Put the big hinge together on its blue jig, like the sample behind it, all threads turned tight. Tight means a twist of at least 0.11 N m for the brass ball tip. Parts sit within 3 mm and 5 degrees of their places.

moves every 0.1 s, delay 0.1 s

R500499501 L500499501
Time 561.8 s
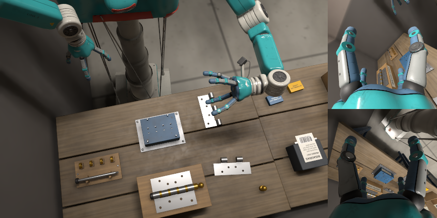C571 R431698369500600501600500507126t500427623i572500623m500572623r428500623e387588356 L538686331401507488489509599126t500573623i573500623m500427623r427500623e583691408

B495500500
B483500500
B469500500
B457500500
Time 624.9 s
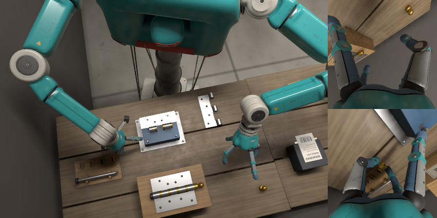C571 R459748303512599503520500402019t500485623i583500619m500517623r424500622e402663343 L567723283496582443596518520098t500556623i594500610m500444623r406500610e633658338

R542487525501500499500
R538488522
R530492516e518497493
R519498511
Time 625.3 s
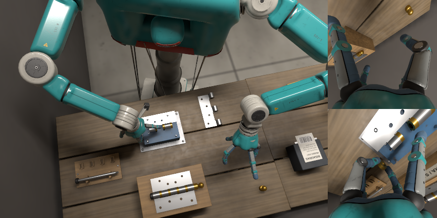C571 R477743314512599504520501402019t500485623i583500619m500517623r424500622e409661339 L567723284496582443596518520098t500556623i594500610m500444623r406500610e633658338

R509501507
R503500503
hold
hold
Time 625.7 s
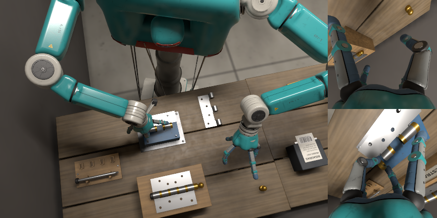C571 R482743317512599504520501402019t500485623i583500619m500517623r424500622e413661338 L567723283496582443596518520098t500556623i594500610m500444623r406500610e633658338

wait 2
R501502501499500501500
R503506500499499502500
R503509500499499502500
R501510501
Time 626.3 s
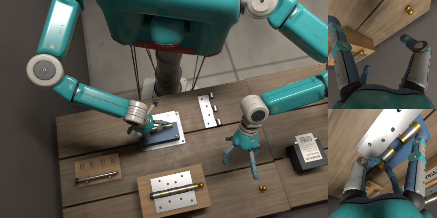C571 R483744317511599503520501402019t500485623i583500619m500517623r424500622e414662338 L567723283496582443596518520098t500556623i594500610m500444623r406500610e633658338

R500509502
R500508501
R501505500
R502502501
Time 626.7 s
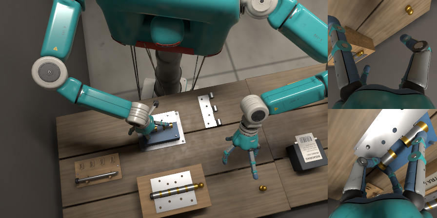C571 R483749317510599503521501402019t500485623i583500619m500517623r424500622e416665338 L567723283496582443596518520098t500556623i594500610m500444623r406500610e633658338

R502500502
R502500502
R501501501
R501502501
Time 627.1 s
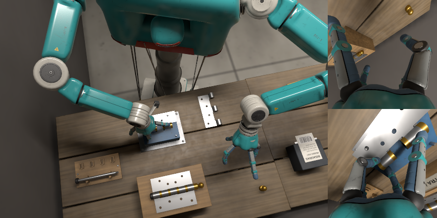C571 R484750317510599503521500402019t500485623i584500618m500517623r424500622e416666338 L567723283496582443596518520098t500556623i594500610m500444623r406500610e633658338

hold
hold
hold
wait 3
Rt500507497i501500499m500490496 L499503509502500500500t500496500i502500498m500504500r498500498
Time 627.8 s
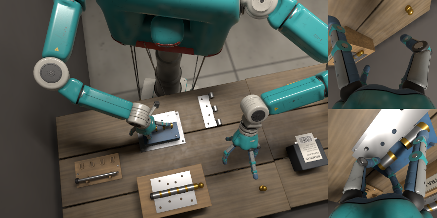C571 R484750317511599503521500402019t500485623i585500617m500517623r424500622e416666338 L567723284496582443596518520098t500556623i594500610m500444623r406500610e633658338

Rt500502499i499500500m500497499 L498509519505501500500t500488500m500512500
Rt500499500i500500501m500501500 L496515528508501499500
Rt500498500m500502500 L495518536510501499500t500492500m500512498
Rt500497500m500503500 L494521541512501499500t500496500m500512493
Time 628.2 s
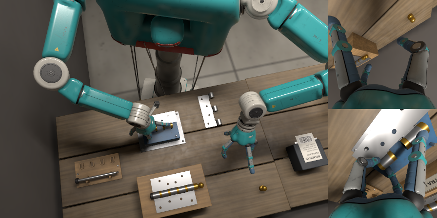C571 R484750317511599503521500402021t500484623i585500617m500518623r424500622e416666338 L566727291496586449596516521080t500546623i594500611m500452623r406500611e633659339

R500498500t500496500i502500499m500504500 L494523544513502499500t500497498m500512490
R498490498t500493500i505500497m500506500r490500495 L493524545513502499500t500495496m500512490e496512499
R494482494498501501500i507500495m500504500r486500492 L493523545513501499500t500491493m500511494
R484479483493501501500i506500495r484500490 L493523544513501498500t500488490m500506497
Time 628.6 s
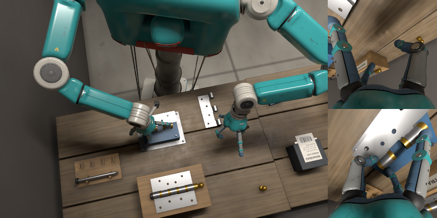C571 R484749317511599503521501402030t500479623i588500615m500522623r422500621e416665338 L563737310497594466597511521060t500541621i594500611m500468614r406500611e632664339

R475480472489501502500r490500493 L493524545513501498500t500489492
R469481465488501502500i503500497r493500494e481481503 L493524545513502499500t500492495m500503499
R467480463487501502500i503500497r496500496e481482504 L494523543513502499500t500495499m500503500
R467480462486501502500r497500497e480484506 L494520539511501499500t500499501m500503499
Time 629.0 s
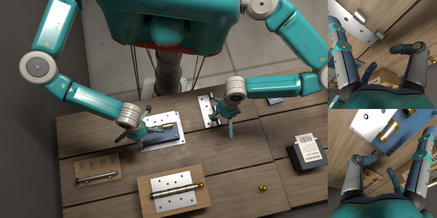C571 R474741305508599489519488403035t500476623i592500612m500524623r407500612e409658339 L560748330498599485598505520040t500527611i594500611m500474611r406500611e629673339

R467481463486501501500e482487506 L495518533509501499500t500500501i501500499m500511495r499500499
R467481463486501501500e484488506 L497515521506501499500t500502499i503500498m500501500r497500498
R467480463486502502500 L499513510503500499500t500496498m500501500
R467480462486502502500 L499507503501500500500t500497499m500496502
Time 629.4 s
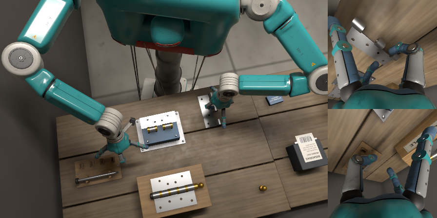C571 R459733288506595469518468407035t500476623i592500612m500524623r405500609e401651341 L558756344500600499598500519032t500526612i594500611m500481609r406500611e627681341

R467481463487501502500
R469482467488501502500 L500499501
R474484471489501501500
R481488479491501501500 Lm500499501
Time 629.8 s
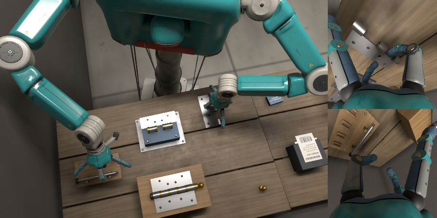C571 R445725271502587451517451415035t500476623i592500612m500524623r404500609e396649344 L558758345500600500598500519033t500524611i596500609m500477610r404500609e626682341

R488492486494500501500
R494496493
hold
hold
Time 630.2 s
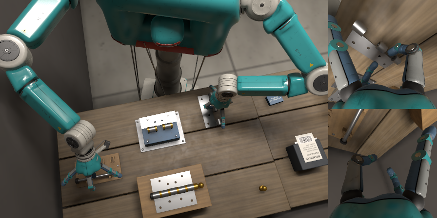C571 R439721264501582443517443419035t500476623i592500612m500524623r404500609e394649345 L558758345500600500598500519033t500524611i596500608m500476611r404500608e626682341

hold
L500507502
L500516504
L500519504
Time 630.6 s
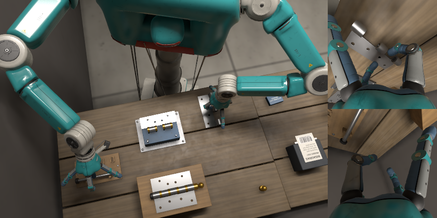C571 R439722264501582443517443419035t500476623i592500612m500524623r404500609e394649345 L558761346500600500598500519033t500524611i596500608m500476611r404500608e626683341

R500498501 L500517502
L501514502
L501511501
L500506501
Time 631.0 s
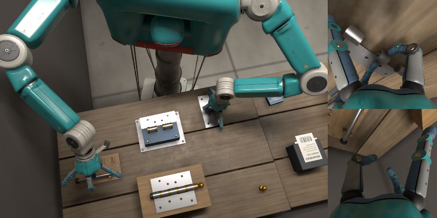C571 R439721264501582443517444419035t500476623i592500612m500524623r404500609e394649345 L558768346500600500598500519033t500524611i596500608m500476611r404500608e625687343

hold
hold
Lt500496500m500504500
Lt500495500m500505500
Lm500505500
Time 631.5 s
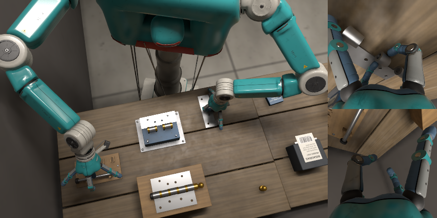C571 R439721264501582443517444419035t500476623i592500612m500524623r404500609e394649345 L558769346500600500598500519030t500522611i596500608m500478611r404500608e624688344

Lt500496500m500505500
Lm500505500
Lt500502500m500505500
L500499500t500499499m500504498
Lt500491494i496500503m500513491r504500503
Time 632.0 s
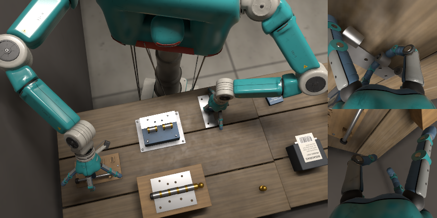C571 R438721264501582443517444419035t500476623i592500612m500524623r404500609e394649345 L558769346500600500598500519022t500519611i596500608m500484612r404500608e624688344

Lt500485490i495500504m500520484r505500504
Lt500485489i495500504m500521482r505500504
Lt500485490i495500504m500522482r505500504
Li495500504r505500504
Li495500504r505500504
Li495500504r505500504
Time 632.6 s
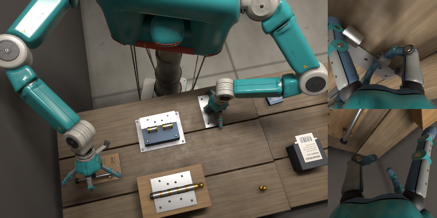C571 R439721264501582443517443419035t500476623i592500612m500524623r404500609e394649345 L558769346500600500598500520017t500516610i593500611m500485610r408500612e624688344

L500498500
L500494500
L500489501
L500479501
L500470501t500486489i495500504m500523480r506500504
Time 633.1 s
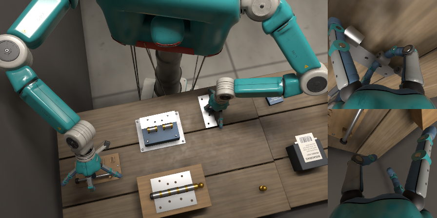C571 R439721264501582443517444419035t500476623i592500612m500524623r404500609e394649345 L558766346500600500598500519017t500516611i591500612m500485612r410500613e625687343

L499461501
L498454500500499501500i494500504m500524478e504477489
Re501498499 L491457496499495501500
L481466490497490502500
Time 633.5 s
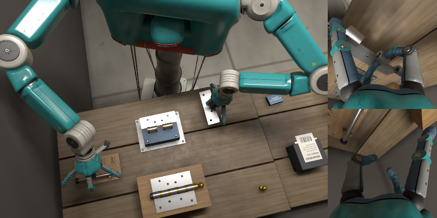C571 R439721264501582443517444419035t500476623i592500612m500524623r404500609e394649345 L557750346500600500598500521017t500516611i590500614m500485612r411500614e627680340

L465479484494481504500
L451490478492473506500
L446495478493469508500
L449494480494468508500
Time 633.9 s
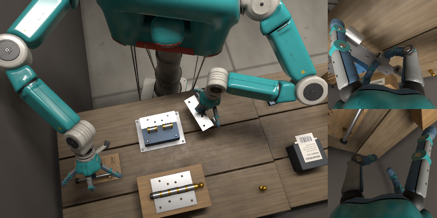C571 R439721264501582443517444419035t500476623i592500612m500524623r404500609e394648345 L541743337496599490586508550017t500516611i589500614m500485612r411500614e616685333

L453494482496468507500
L455495484497468507500
L456495484498468506500
L458495484499468505500t500486490i494500504m500524477r506500504
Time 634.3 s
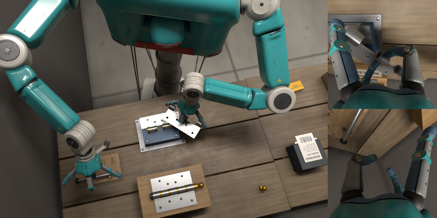C571 R439721264501582443517444419035t500476623i592500612m500524623r404500609e394648345 L520742329494598483551518584017t500516611i589500614m500485612r411500614e596697330

L461494484499467504500e455510501
L463494486500468503500e456500497
L465495489501470502500e459488489
L470497492502473501500e465482485
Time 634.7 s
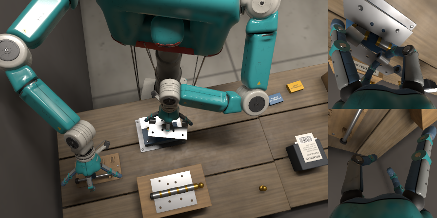C571 R439721264501582443517444419035t500476623i592500612m500524623r404500609e395648345 L503741321500598482505518598017t500516611i589500614m500485612r411500614e575701330

L480501495501481501500e477485489
L490506498500490501500e489494497
L497504500e496499500
L500500501
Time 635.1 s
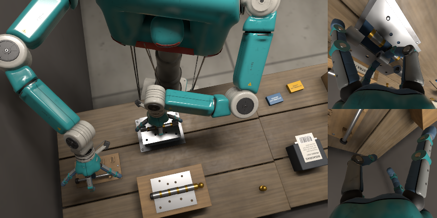C571 R438721264501582443517444419035t500476623i592500612m500524623r404500609e395648345 L495744319504599484480516597017t500516611i589500614m500485612r411500614e564696326

Lm500524476
L500497501
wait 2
L501500502499500499500
L501504502499500498500
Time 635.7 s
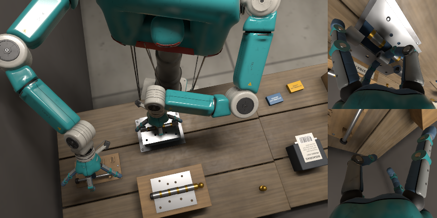C571 R439721264501582443517444419035t500476623i592500612m500524623r404500609e395648345 L495744319504599484481516597017t500516611i589500614m500485612r411500614e564696326

L501505503499500498500
L501504503
hold
hold
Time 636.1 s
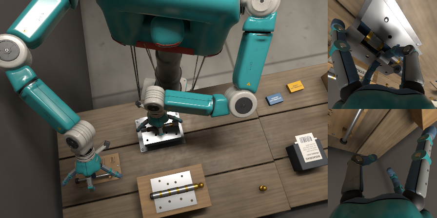C571 R438721264501582443517444419035t500476623i592500612m500524623r404500609e395648345 L496747320506598484481517597017t500516611i589500614m500485612r411500614e564697327

hold
hold
Lt500487491m500524475
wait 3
L501498501
hold
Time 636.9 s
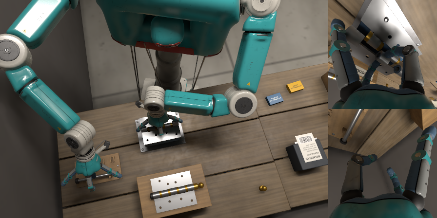C571 R438721264501582443517444419035t500476623i592500612m500524623r404500609e395648345 L496747319506598484481517597017t500516611i589500614m500485612r411500614e564697327

hold
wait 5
L500498502
L499498502500501500500
L499500502
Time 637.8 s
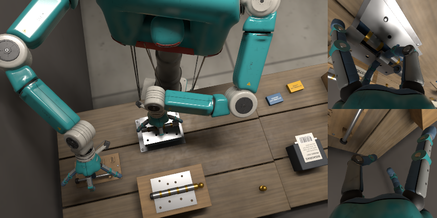C571 R438721264501582443517444419035t500476623i592500612m500524623r404500609e395648345 L496748320506598484481517597017t500516611i589500614m500485612r411500614e564697327

L500500501m500524474
L501501501
L501501501
hold
hold
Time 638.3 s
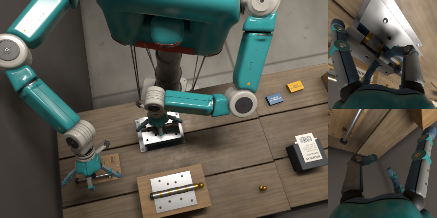C571 R439721264501582443517444419035t500476623i592500612m500524623r404500609e395648345 L496748320505599484482517597017t500516611i589500614m500485612r411500614e564697327

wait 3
L499496500501500497500
L498492500501499494500
L497493501501500494500
L499497501500500495500
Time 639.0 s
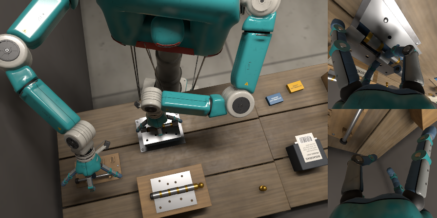C571 R439722264501582443517444419035t500476623i592500612m500524623r404500609e395648345 L495747319511598485482516597017t500516611i589500614m500485612r411500614e561696327

L502499502
L504498502
L503499502
L500499501
